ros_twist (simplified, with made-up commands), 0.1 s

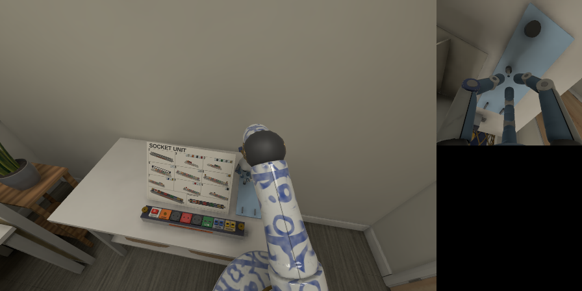R 587 112 75, 0 0 -100, -2 -100 0, 20, tips 0 -18 147, 15 9 146, -15 9 146. Base. Camera 22 165 812, 72 12 -69, 16 -99 0

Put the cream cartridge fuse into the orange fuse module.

twist: {linear: {x: 0.005, y: 0.006, z: -0.032}, angular: {x: 0.00, y: 0.00, z: 0.00}}
gripper: {position: 0.018}
thumb: {thumb_x: 0.000, thumb_y: 0.020, thumb_z: 0.002}
index: {index_x: -0.016, index_y: -0.011, index_z: 0.000}
middle: {middle_x: 0.021, middle_y: -0.011, middle_z: -0.001}
cmd_vel: {linear: {x: 0.000, y: 0.000}, angular: {z: 0.00}}
